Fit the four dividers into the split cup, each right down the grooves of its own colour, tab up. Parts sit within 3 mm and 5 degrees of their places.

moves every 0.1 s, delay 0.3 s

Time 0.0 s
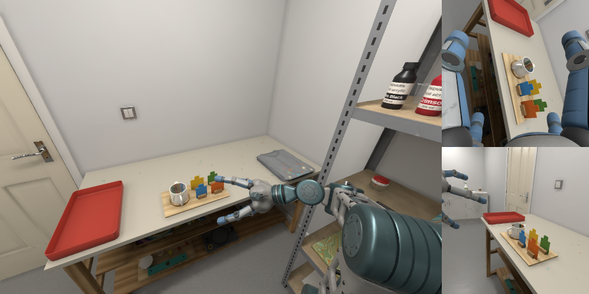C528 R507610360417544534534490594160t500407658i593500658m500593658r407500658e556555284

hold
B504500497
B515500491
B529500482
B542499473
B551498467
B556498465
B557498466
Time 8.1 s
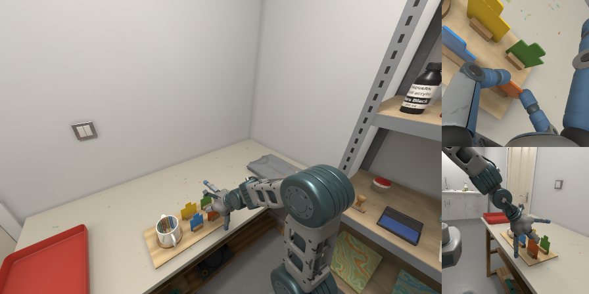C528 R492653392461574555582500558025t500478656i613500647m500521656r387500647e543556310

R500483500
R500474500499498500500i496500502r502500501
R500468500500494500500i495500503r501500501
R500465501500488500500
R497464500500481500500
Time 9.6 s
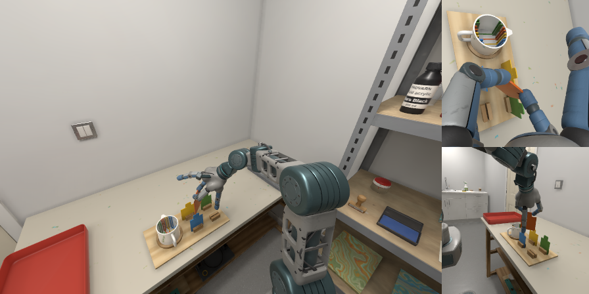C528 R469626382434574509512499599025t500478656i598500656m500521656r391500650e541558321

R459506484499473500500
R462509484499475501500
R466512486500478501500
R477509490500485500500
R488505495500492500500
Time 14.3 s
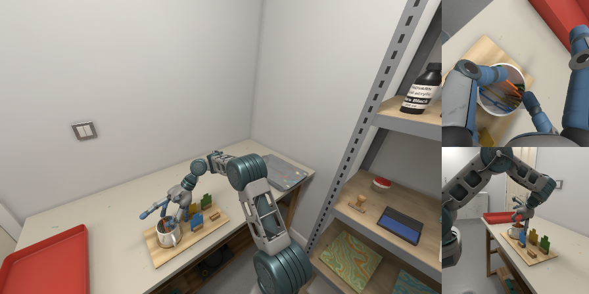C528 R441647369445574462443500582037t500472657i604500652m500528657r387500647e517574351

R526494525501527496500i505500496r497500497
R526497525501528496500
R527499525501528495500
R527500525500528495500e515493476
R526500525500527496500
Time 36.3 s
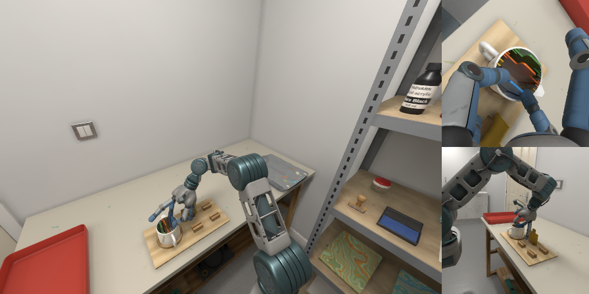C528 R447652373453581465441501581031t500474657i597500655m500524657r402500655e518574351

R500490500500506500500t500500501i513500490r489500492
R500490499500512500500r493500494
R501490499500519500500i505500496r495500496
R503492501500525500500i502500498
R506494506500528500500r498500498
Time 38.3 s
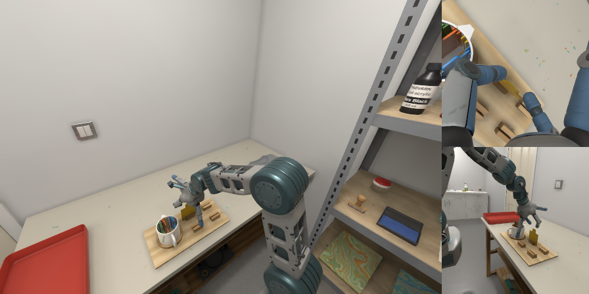C528 R459646393464582544578501563041t500470658i624500639m500530658r376500638e528559319

hold
hold
R500503500
R500507500
R500514500
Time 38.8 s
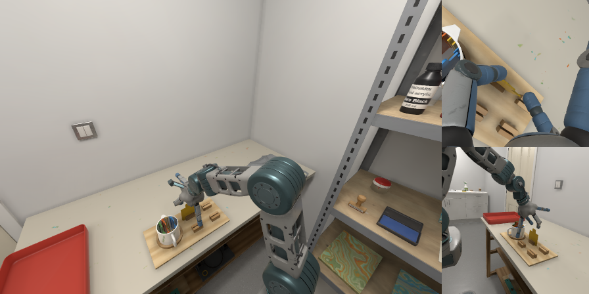C528 R459646393466582546581500559041t500470658i624500639m500530658r376500638e528559319

R500518499
R500516499
R500510500
hold
hold
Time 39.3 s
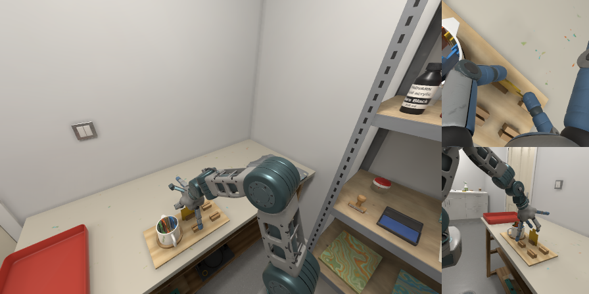C528 R459652393466582546581500559041t500470658i624500639m500530658r376500638e526559321

hold
Rt500506500m500495500
hold
Rt500506500m500495500
Rt500504500m500495500
Rt500504498m500495498
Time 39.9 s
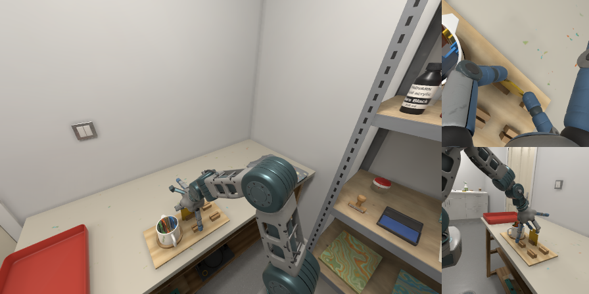C528 R459654393466582546581500559036t500473658i624500639m500528658r376500638e525560322

Rt500502500m500497500
Rt500504498m500495498r501500501
Rt500507497i497500503m500490496r504500503
Rt500509496i493500506m500487494r507500506
Rt500507497i493500506m500489495r507500506
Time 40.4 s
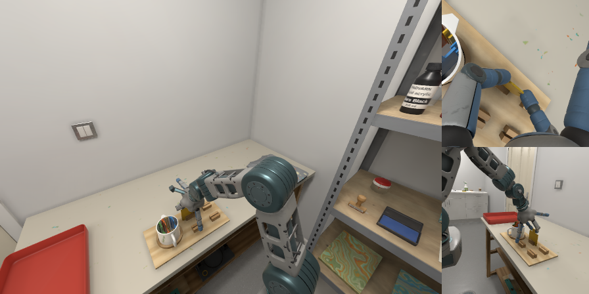C528 R459654393466582546581500559027t500477658i624500639m500524658r376500638e525560322

Ri493500506r507500505
Ri493500505r507500505
Ri493500505r507500505
Ri493500505m500489495r507500505
R500497500i493500505r507500505
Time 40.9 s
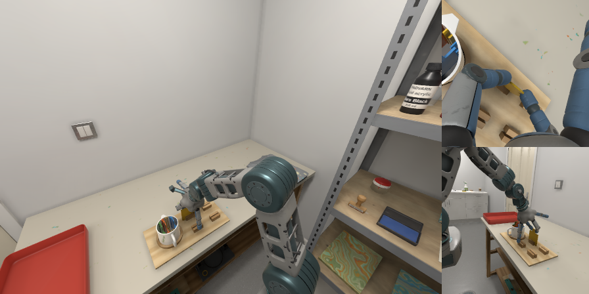C528 R459654393466582546581500559025t500479657i616500645m500523657r385500645e525560322

R500493500i494500504r507500504
R500483500i498500501r506500504
R500474500500499500500i501500499
R499467499500494500500i500500499r504500502
R498464497500488500500i497500501r501500500
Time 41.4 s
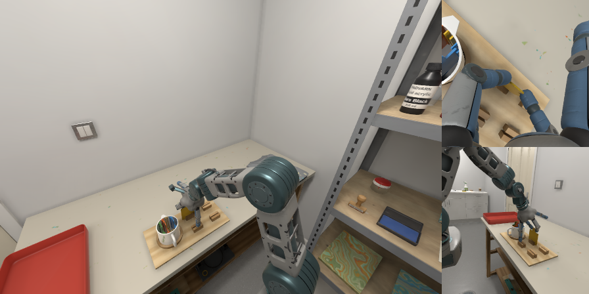C528 R459652393466582546581500559025t500479657i606500652m500523657r395500652e525560321

R495463493499481500500i495500503m500488495r499500499
R491463489499475500500i493500504r501500500
R489467486500472500500i494500503r503500501
R488474484500472500500i497500501
R488484483500472500500i498500501r504500502
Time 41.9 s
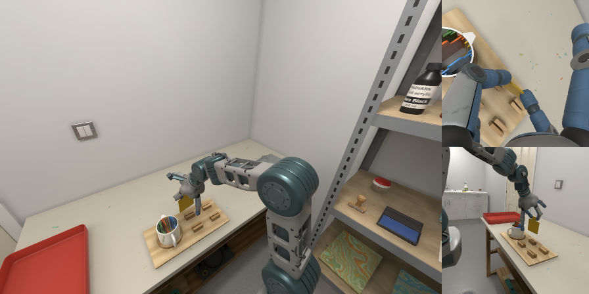C528 R458633391457582538566501575025t500479657i603500653m500523657r398500654e532557317

R487493483500471500500
R487498483499471500500
R487501484499472500500
R486502484499472500500
R486502483499472501500e483513532
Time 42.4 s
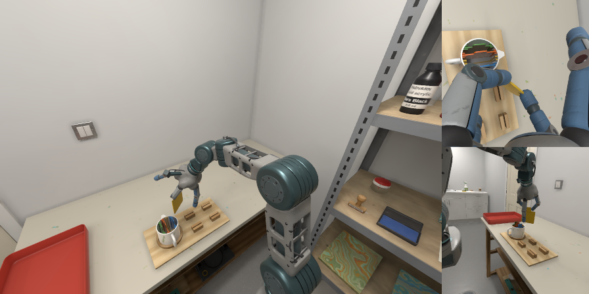C528 R451623381444582512520499598025t500479657i598500656m500523657r403500656e533557321

R487506484499472501500
R490511487499472500500
R492515491499474500500
R494517496499477500500
R498513498500484500500
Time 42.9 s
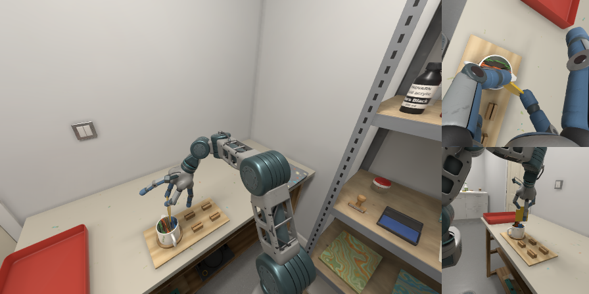C528 R444625372447582480464500593025t500479657i598500656m500523657r403500656e523564339

R499508500500492500500
R500503499499497500500
hold
hold
hold
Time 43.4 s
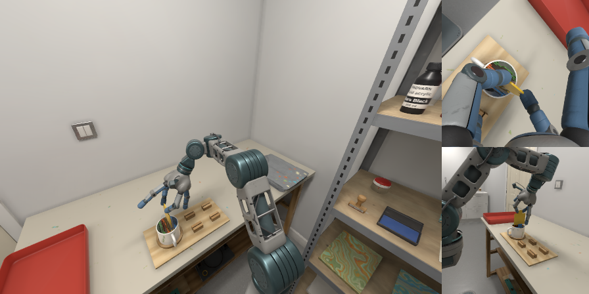C528 R443631370453582467442500581025t500479657i598500656m500523657r403500656e516569349

hold
R500502500501500500500
R500504500
R501505500
R500505500
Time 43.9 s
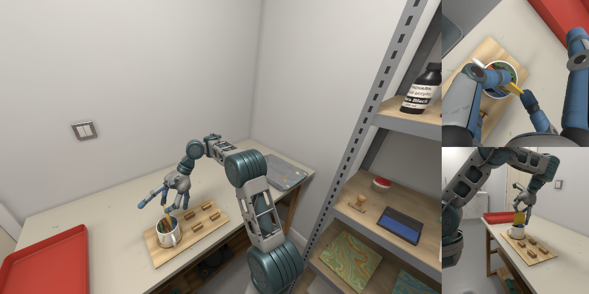C528 R443631370454582466442501581025t500479657i598500656m500523657r403500656e516569349

R500505500
R500505500
R500505500
R500505500
hold
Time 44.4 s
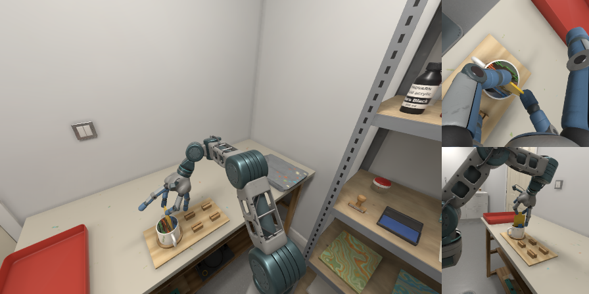C528 R443634370454582467442500581025t500479657i598500656m500523657r403500656e516569348

hold
R500500500
hold
R500501500
R500505500
R500510500
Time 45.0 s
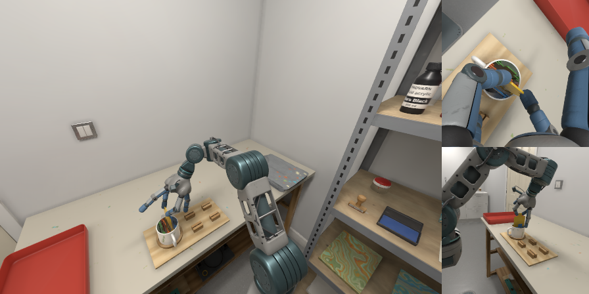C528 R443635370454582467442500581025t500479657i598500656m500523657r403500656e517570348

R500518500
R500525500e501510502
R500528500t500506498i499500500m500488494
R501527500
R501521500
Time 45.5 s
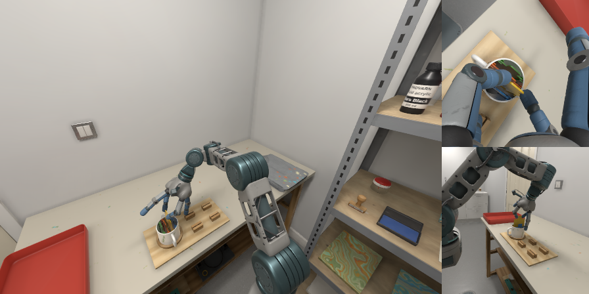C528 R443641370454582467442500581025t500479657i598500656m500523657r403500656e517571348

R500514500
R500506500
hold
R500500500
hold
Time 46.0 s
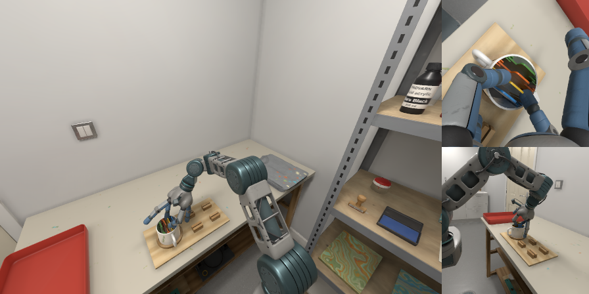C528 R443653370454582467442500581025t500478658i597500656m500522656r403500656e517575349

Rt500505498m500492497
Rt500502499m500497499
R500499500t500499500m500501500
R500498500t500497500m500503500
R500497500t500495500m500505500
R500495499t500482500i513500493m500517500r487500493
R501491499t500485500i518500490m500514500r482500489
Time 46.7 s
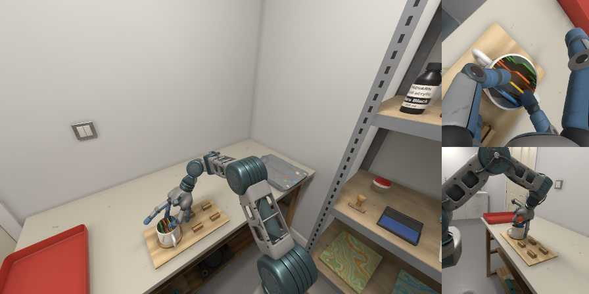C528 R443653370454582467442500581027t500477658i597500656m500523657r403500656e517575349

R503478498500502500500i520500488m500510500r481500488
R504465496500505500500i514500490r486500490
R506456494500512500500i508500493r490500492
R506453493500520500500i506500495r492500494
R506456493500523500500i505500496
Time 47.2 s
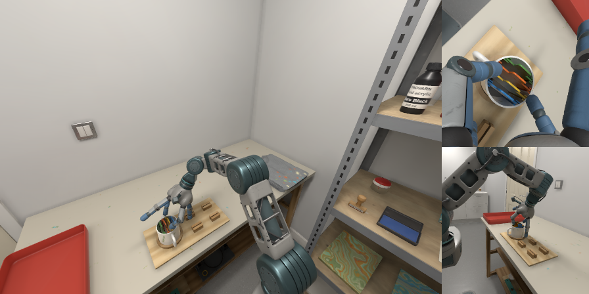C528 R444645369453582468444500583059t500460658i615500646m500539657r386500646e519571345

R505464494500523500500
R503478497499516500500r499500499
R502489499500508500500
R500497500500503500500
hold
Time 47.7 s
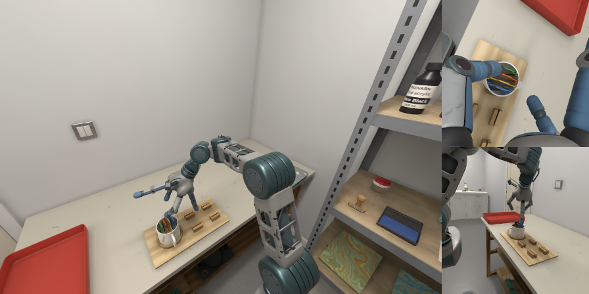C528 R446625367445582485474500597060t500460658i623500639m500539657r376500639e528561330

hold
hold
hold
hold
hold
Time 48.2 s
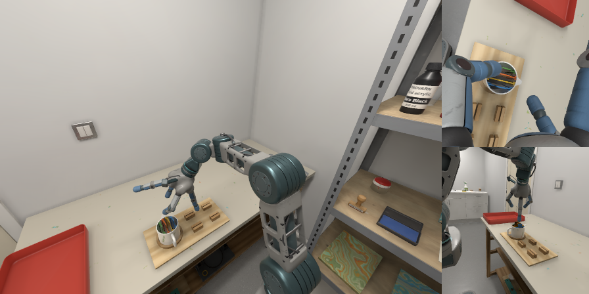C528 R447622367444582489482500598060t500460658i624500639m500539657r376500638e530559326

hold
hold
hold
hold
hold
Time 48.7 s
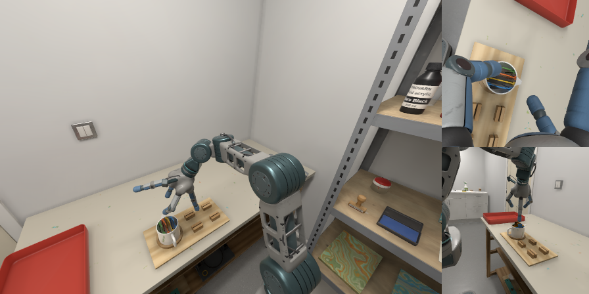C528 R447622367444582489481500598060t500460658i624500639m500539657r376500638e530560327

done
